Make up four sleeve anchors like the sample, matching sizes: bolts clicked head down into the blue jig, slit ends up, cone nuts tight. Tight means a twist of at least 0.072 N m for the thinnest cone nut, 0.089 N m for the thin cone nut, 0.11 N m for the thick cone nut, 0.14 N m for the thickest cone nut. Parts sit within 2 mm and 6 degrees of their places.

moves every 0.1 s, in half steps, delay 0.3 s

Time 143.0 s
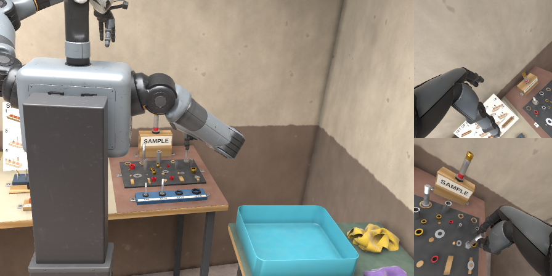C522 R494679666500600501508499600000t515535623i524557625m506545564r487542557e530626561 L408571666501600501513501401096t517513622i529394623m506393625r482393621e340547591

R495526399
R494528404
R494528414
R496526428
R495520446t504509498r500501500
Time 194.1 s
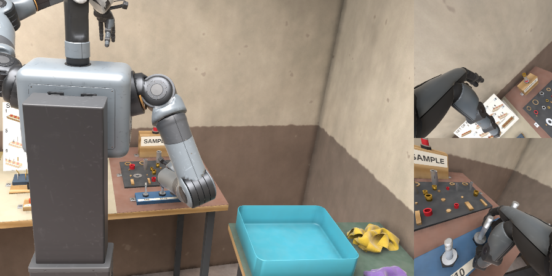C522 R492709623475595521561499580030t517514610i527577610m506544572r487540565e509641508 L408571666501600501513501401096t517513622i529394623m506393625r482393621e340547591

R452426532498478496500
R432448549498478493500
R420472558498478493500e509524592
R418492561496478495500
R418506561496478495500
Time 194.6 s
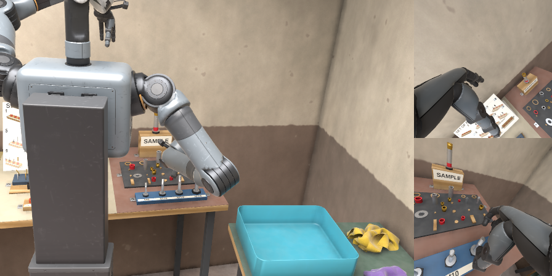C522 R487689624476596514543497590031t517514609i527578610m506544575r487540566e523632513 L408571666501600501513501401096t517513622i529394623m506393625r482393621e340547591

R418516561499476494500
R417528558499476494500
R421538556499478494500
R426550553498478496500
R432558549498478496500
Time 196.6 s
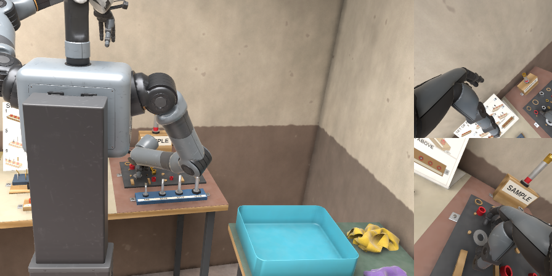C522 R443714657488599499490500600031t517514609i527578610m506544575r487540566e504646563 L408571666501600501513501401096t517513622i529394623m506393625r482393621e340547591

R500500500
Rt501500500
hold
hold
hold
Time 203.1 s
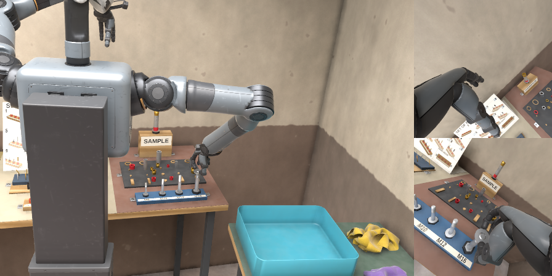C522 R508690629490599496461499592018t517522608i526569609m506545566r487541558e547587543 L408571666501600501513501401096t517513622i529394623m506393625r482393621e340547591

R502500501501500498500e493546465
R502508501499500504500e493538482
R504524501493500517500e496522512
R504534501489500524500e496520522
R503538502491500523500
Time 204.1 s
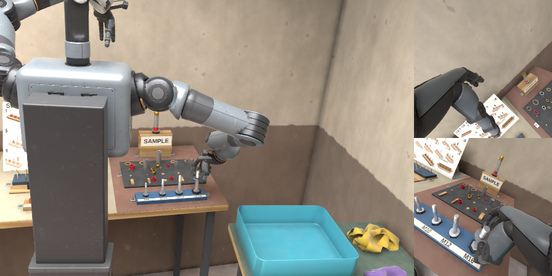C522 R508699629471595489461499592018t518522608i526569609m506545566r487541558e544606538 L408571666501600501513501401096t517513622i529394623m506393625r482393621e340547591

R500538500
R500532500
R500518500
R500508500
hold
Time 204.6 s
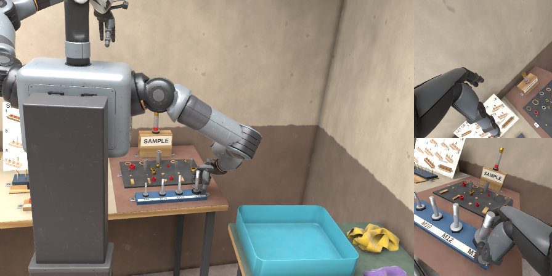C522 R508709629464592485461499592018t517522608i526569609m506545566r487541558e539617540 L408571666501600501513501401096t517513622i529394623m506393625r482393621e340547591

hold
hold
Rt501503499i500496499r500501500
Rt501501500i500498500
Rt500499500i500501500r500499500
Rt500498500r500499500
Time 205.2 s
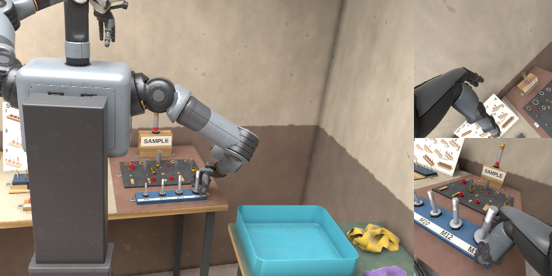C522 R508711629464592486461499592018t517522608i526569609m506545566r487541558e538619540 L408571666501600501513501401096t517513622i529394623m506393625r482393621e340547591

R500500500t499497500i500502500
R500496500t500497500i501504500m500500501r500500501
R504488501504500495500t500492502i501509501m500499505r500500504
R508476503507500488500t500494501m500499507r500499506
R512456507507500483500m500499507r500499506e527442500
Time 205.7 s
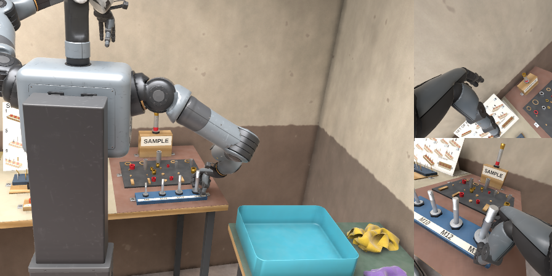C522 R508711629464592485461499592020t518521608i526570609m506545566r487541558e538619540 L408571666501600501513501401096t517513622i529394623m506393625r482393621e340547591

R516438509508500479500t500499500r500500504e530424503
R517422515509500477500e528414503
R510414517508500479500m500500501r500500502
R491414518508498479500r500500501
R473426517508498479500
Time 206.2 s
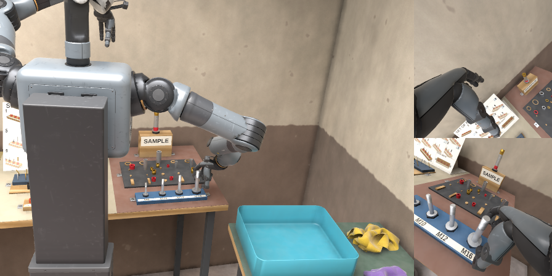C522 R511702631476597491461499592031t517514609i527579610m506543573r487540565e544607540 L408571666501600501513501401096t517513622i529394623m506393625r482393621e340547591

R462450514507500480500
R463474510506502485500
R478490506504502491500
R493498502502500497500
hold
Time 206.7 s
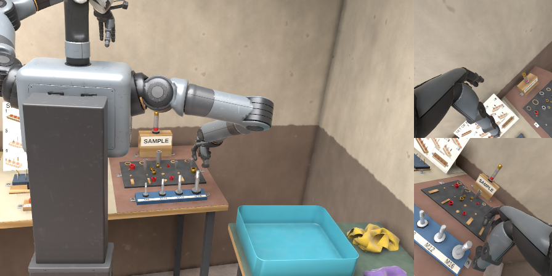C522 R508682635496600498460500592031t517514609i527579610m506543574r487540567e547594539 L408571666501600501513501401096t517513622i529394623m506393625r482393621e340547591

hold
hold
Rt500498503i500503505
Rt500492510i501512512
Rt500482513i502520513
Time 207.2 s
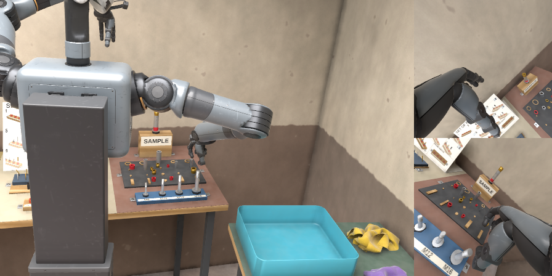C522 R506681636500600500461500592031t517514609i527579610m506543574r487540567e546598537 L408571666501600501513501401096t517513622i529394623m506393625r482393621e340547591

Rt500478509i502519508
Rt500482503i501513501
hold
hold
Ri500501500
hold
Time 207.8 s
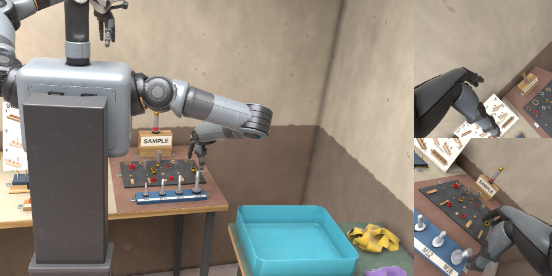C522 R506681636500600500461500592065t517491622i529603624m506543574r487540567e546598537 L408571666501600501513501401096t517513622i529394623m506393625r482393621e340547591

hold
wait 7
R489506514500498500500t500510502i499491502
R478514533499498502500t500516502i499486502
R467522555498498503500t500517501i499485501
R459530569499496504500t500512500i499489500
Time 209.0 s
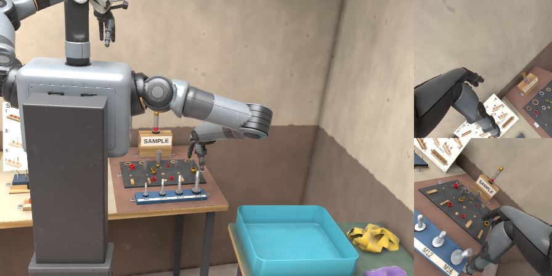C522 R506681636500600500461500592070t517487622i529605624m506543574r487540567e546598537 L408571666501600501513501401096t517513622i529394623m506393625r482393621e340547591

R451534576499496504500t500511500i499490500
R449536579498496503500t500513500i499489500
R447536578499496504500t500515500i499489500
R447536578500496503500i499489500
R449538579500496503500t500507500i499487500
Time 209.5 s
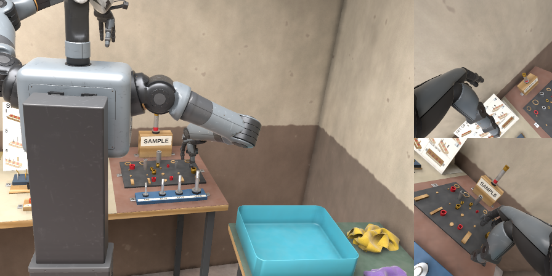C522 R495689653497600498458501591038t517509624i527584625m506543574r487540567e541612551 L408571666500600501513501401096t517513622i529394623m506393625r482393621e340547591

R449536579500496503500t500506500i500494500
R453536574499496504500t500501500i500494499
R458534571t500503500
R466530557500498503500t500501499i500495499
R476524539500498503500t500505499i499493499m500500498r500500498
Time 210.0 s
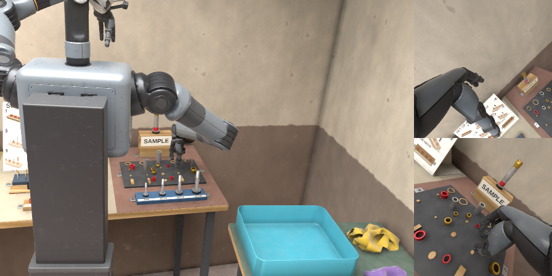C522 R481699675493600496454500589015t517524624i525568625m506543574r487540567e525625572 L408571666500600501513501401096t517513622i529394623m506393625r482393621e340547591

R490512520t500501500i500501500m500500501r500500501
Rt500504500i500498500m500500499r500500499
R503500500t500499501i501504501m500500501r500500501
R501500498500500500500
R500500500
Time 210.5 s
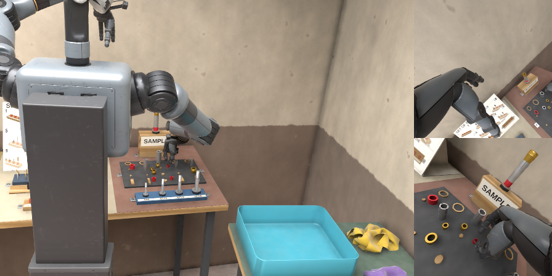C522 R473705686491599495452500588010t517527623i525563624m506543574r487540566e510628586 L408572666501600501513501401096t517513622i529394623m506393625r482393621e340547591

hold
R500502500
R500516500
R501530498
R498530499
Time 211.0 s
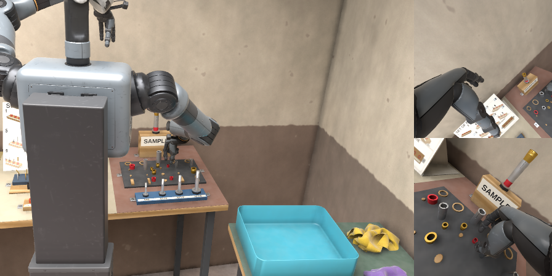C522 R474705686491599495452500588012t517527624i525566625m506543574r487540567e510628586 L408571666501600501513501401096t517513622i529394623m506393625r482393621e340547591

R498522499
hold
R500504500
R501502498
R501502498
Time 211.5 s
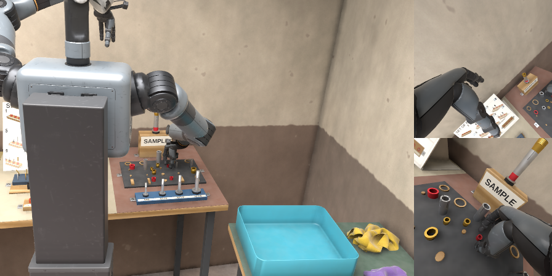C522 R474711686491599495452500588012t517526624i525566625m506543574r487540567e506629587 L408571666501600501513501401096t517513622i529394623m506393625r482393621e340547591

Rt500504500i500497500
Rt500506500i500495500
Ri500495500
Rt500507500i500494500
Rt500506500i500494500
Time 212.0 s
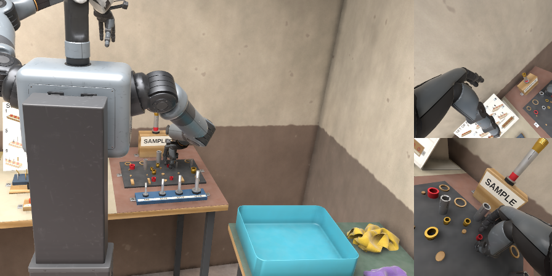C522 R474711686491599495452500588010t517527624i525565625m506543574r487540567e506629587 L408571666501600501513501401096t517513622i529394623m506393625r482393621e340547591

Rt500507500i500494500
Rt500506499
Rt500507498i500495498m500500499r500500499
R500502500m500500497r500500497
R500490500
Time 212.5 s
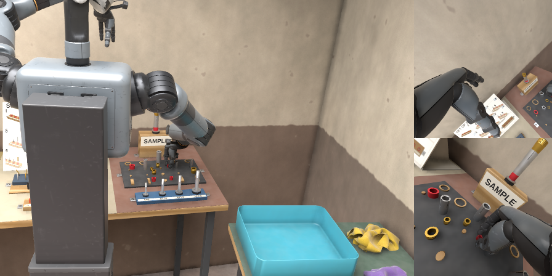C522 R474711686491599495452500588002t517533625i524558626m506543574r487540567e506629587 L408571666501600501513501401096t517513622i529394623m506393625r482393621e340547591

R500474497m500500497r500500497
R496456482t502505498m500500497
R493444460
R489444434r500501498
R485452417
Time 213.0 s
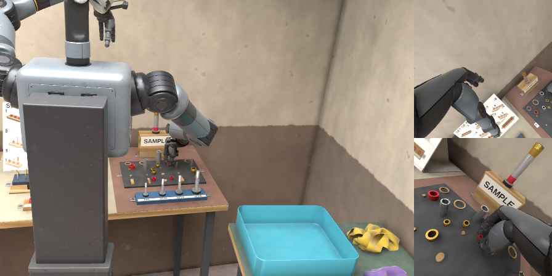C522 R473708686491599495452500588000t516535624i524558625m506544571r487540563e508629586 L408572667501600501513501401096t517513622i529394623m506393625r482393621e340547591

R480464406
R480474403
R478482402
R478484402
R479488400
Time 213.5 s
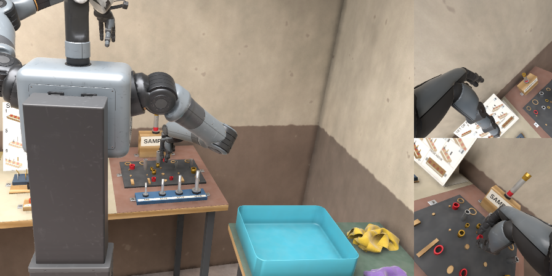C522 R470695665492600496452500588000t516534623i524558625m506544569r487541561e524627570 L408571666501600501513501401096t517513622i529394623m506393625r482393621e340547591

R480492399
R480496399
R479498400
R480500406
R482500417
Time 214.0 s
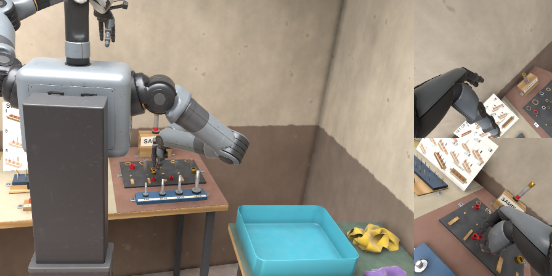C522 R464692638491600496452500588000t516534623i524558625m506544569r487541561e533626550 L408571666501600501513501401096t517513622i529394623m506393625r482393621e340547591

R488502436
R490504456
R495504476
R498502493
hold
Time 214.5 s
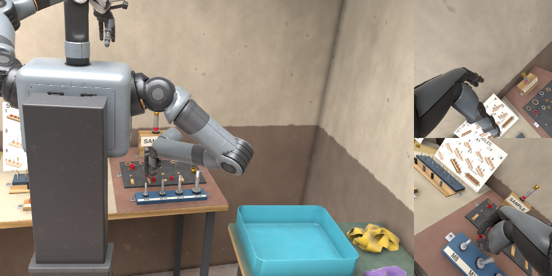C522 R460692616491600495452500588000t516534623i524558625m506544569r487541561e534625532 L408571666501600501513501401096t517513622i529394623m506393625r482393621e340547591

hold
R498506496501500508500
R494510491504500515500
R495512494
R498512496
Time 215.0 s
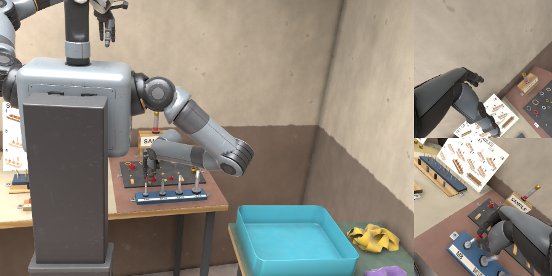C522 R459692614491599495452500588000t516534623i524558625m506544569r487541561e534625530 L408571666501600501513501401096t517513622i529394623m506393625r482393621e340547591

R500512500
R499514502
R499508502
hold
hold
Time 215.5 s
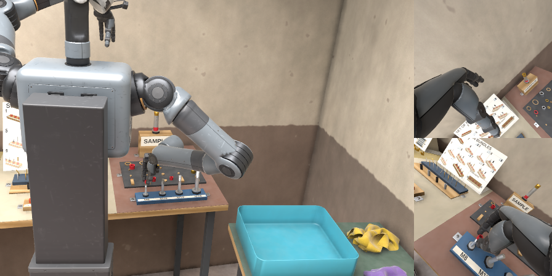C522 R458696613485599497452496588000t516534623i524558625m506544569r487541561e533626527 L408571666501600501513501401096t517513622i529394623m506393625r482393621e340547591

hold
R500522500
R500544500
R498550499
R498546499
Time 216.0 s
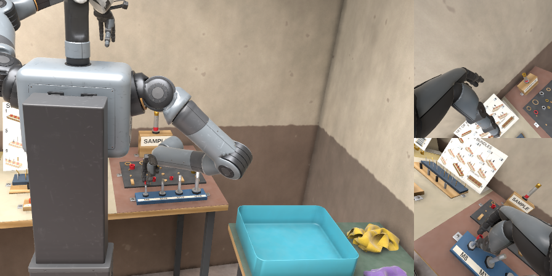C522 R458697613485599497452495588000t516534623i524558625m506544569r487541561e533627527 L408571666501600501513501401096t517513622i529394623m506393625r482393621e340547591

R500530500
R500514500
R500504500
hold
hold
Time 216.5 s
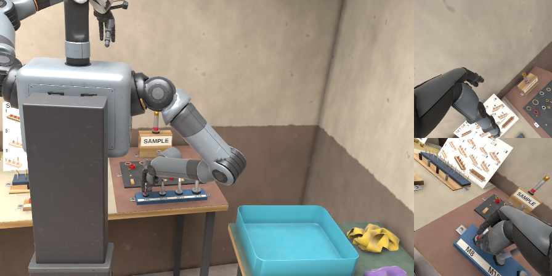C522 R458708613485599497452496588000t516534623i524558625m506544569r487541561e529631527 L408571666501600501513501401096t517513622i529394623m506393625r482393621e340547591

R500502500t501502500i500497499
Rt500501500i500499500
R500500500t500499500i500501500
R500498500t500499500i500502500
R500498500t500498500i500502500
R500496500t500497500i500503500
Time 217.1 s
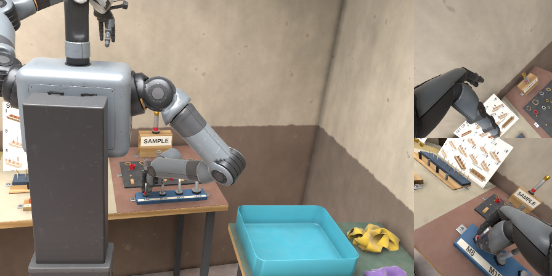C522 R458708613485599497452495588001t516534624i524558625m506544569r487541561e529632527 L408571666501600501513501401096t517513622i529394623m506393625r482393621e340547591

R502486501t501492500i501508500m500500502r500499502
R502474504t501494500m500500504r500499504
R510458517m500500504r500499504
R518444536500500497500m500500503r500500503
R529444559t500499500m500500502r500500502
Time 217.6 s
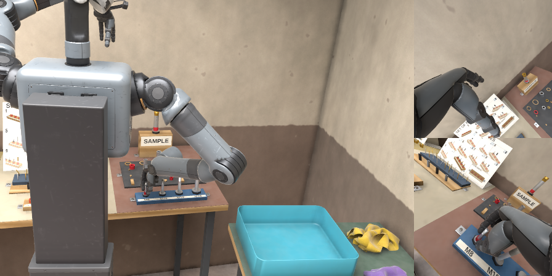C522 R458706614485599497452496588009t517528624i525564625m506543570r487541562e529631527 L408571666501600501513501401096t517513622i529394623m506393625r482393621e340547591

R540456577497500498500
R546472589r500500501
R548486593500500497500
R547502592500500497500
R546516589
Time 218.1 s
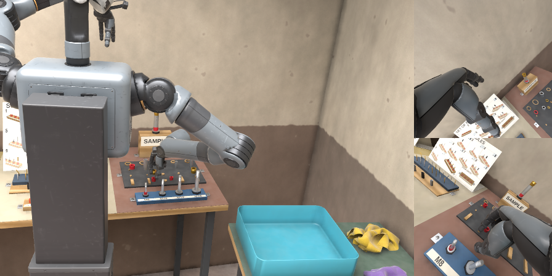C522 R464694625486599496452497588014t517525624i525568625m506543574r487540566e536623538 L408571666501600501513501401096t517513622i529394623m506393625r482393621e340547591

R543534579500500497500
R536546566500500497500
R521550543500500497500
R510546520
R504528505
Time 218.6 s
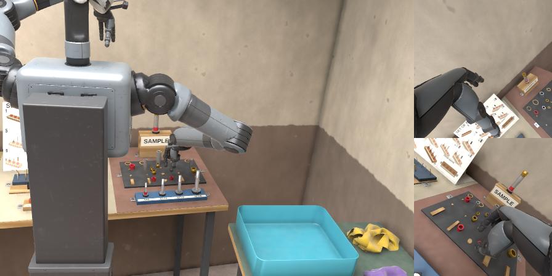C522 R478698652488599494452499588014t517525624i525568625m506543574r487540567e535620557 L408571666501600501513501401096t517513622i529394623m506393625r482393621e340547591

hold
R500500497
hold
R500504500
R500516500
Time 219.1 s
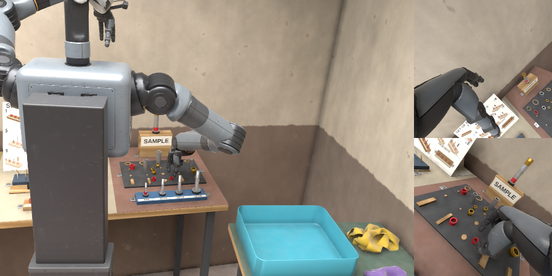C522 R481705656489599494452500588014t517525624i525568625m506543574r487540567e531623563 L408571666501600501513501401096t517513622i529394623m506393625r482393621e340547591

R500530500
R500530500
R498522499
R500512497
hold
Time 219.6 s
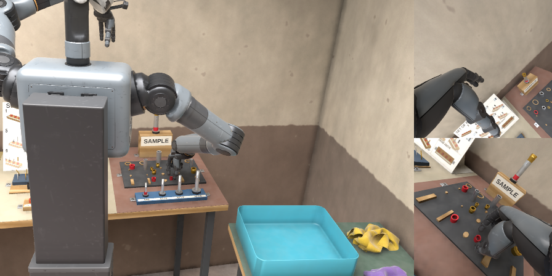C522 R481710656489599494452500588014t517525624i525568625m506543574r487540567e530625563 L408571666501600501513501401096t517513622i529394623m506393625r482393621e340547591

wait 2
R500504500t500503500i500496500
Rt500505500i499493500
hold
Rt500506500i499493500
Rt500506499i499493499
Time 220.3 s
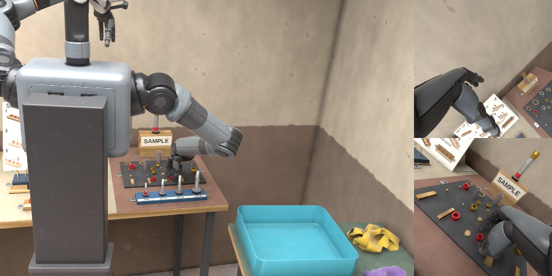C522 R480712656489599495452500588013t517525624i525567625m506543574r487540567e529626563 L408571666501600501513501401096t517513622i529394623m506393625r482393621e340547591

Rt500507499i499493499
R500504500t500507499i499493499
Rt501505499i500496499r500500499
R500502500i500496498m500500498r500500497
R500490500t501505498m500500497
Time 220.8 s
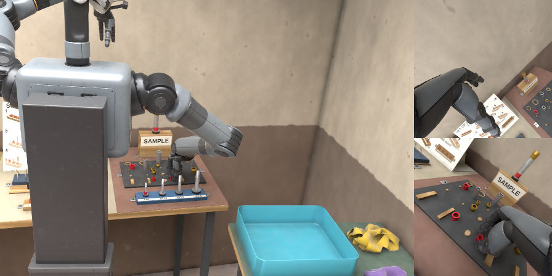C522 R481712656490599494452500588004t517529624i524557625m506543574r487540567e529626563 L408571666501600501513501401096t517513622i529394623m506393625r482393621e340547591

R501474498m500500497r500500497
R500450487m500500497
R496434472
R494430448m500500498r500501498
R492436427
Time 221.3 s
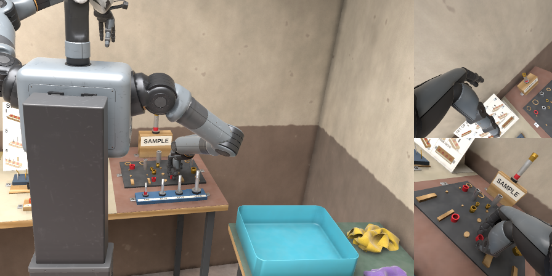C522 R480709656489599494452500588003t517530623i524557625m506543572r487540564e530625563 L408571666501600501513501401096t517513622i529394623m506393625r482393621e340547591

R488450412e537454440
R486464405
R486476408
R487484416
R492494434
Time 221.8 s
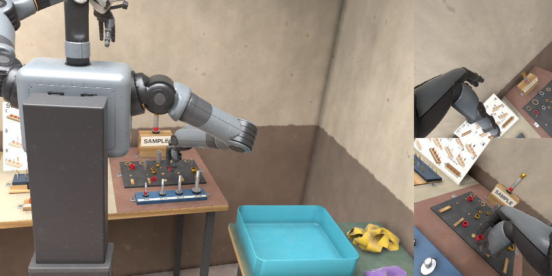C522 R479692640490599495452499588003t516530623i524557625m506543569r487541561e540615550 L408571666501600501513501401096t517513622i529394623m506393625r482393621e340547591

R494500454
R496502475
hold
hold
hold
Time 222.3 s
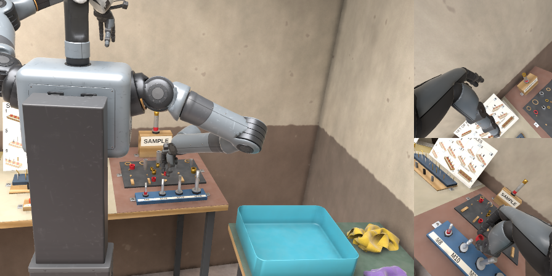C522 R476689620489599495452500588003t516530623i524557625m506543569r487541561e543609535 L408571666501600501513501401096t517513622i529394623m506393625r482393621e340547591

R494506498
R488510496500500503500
R490512497
R497512498
R500512500
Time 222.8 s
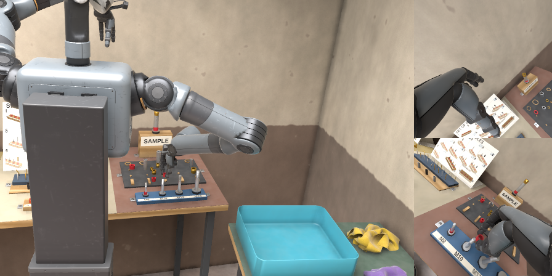C522 R475689619489599494452500588003t516530623i524557625m506543569r487541561e543609534 L408571666501600501513501401096t517513622i529394623m506393625r482393621e340547591

R500512500
R500508500
hold
hold
R498526499
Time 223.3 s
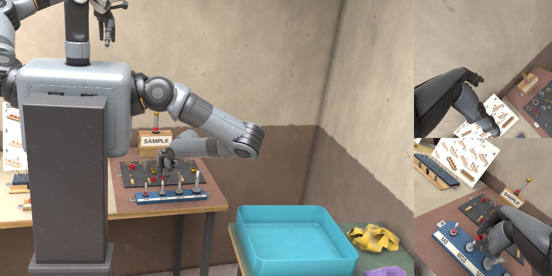C522 R474693619488599495452499588003t516530623i524557625m506543569r487541561e542612534 L408571666501600501513501401096t517513622i529394623m506393625r482393621e340547591

R498554499
R500562500
R500558500
R500538500
R500516500
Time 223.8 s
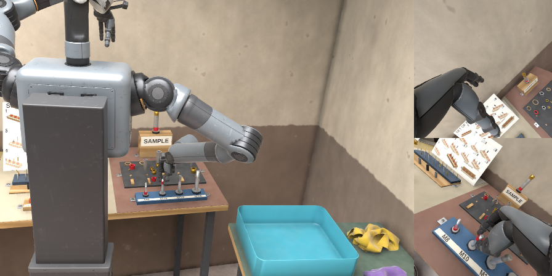C522 R474699619488599494452499588003t516530623i524557625m506543569r487541561e540617533 L408571666501600501513501401096t517513622i529394623m506393625r482393621e340547591

hold
hold
hold
R500502500t501502500i500498499
Rt500501500i500499500
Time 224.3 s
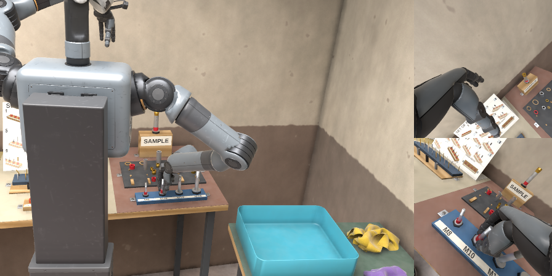C522 R474707619488599495452499588003t516530623i524557625m506543569r487541561e537622534 L408571666501600501513501401096t517513622i529394623m506393625r482393621e340547591

Rt500499500i500501500
R500498500t500498500i500502500
Rt500497500i500503500
R503496500t500497500i500503500
R509492504500504500500t500493500i501510500m500500502r500499502
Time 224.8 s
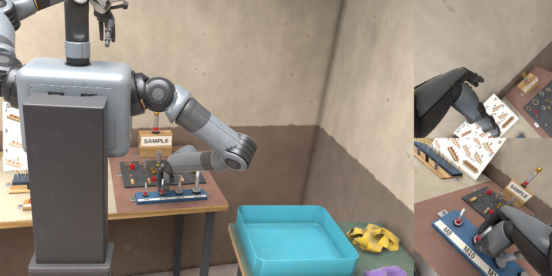C522 R474708619488599495452499588005t516529624i524558625m506543569r487541561e537622533 L408571666501600501513501401096t517513622i529394623m506393625r482393621e340547591

R518488516499506502500t501496500m500500504r500499504
R521482538499508502500t501498500m500500504r500499504
R519476561500512500500m500500503r500500503
R493484580500512500500t500501500m500500502r500500502
R463494587499512502500
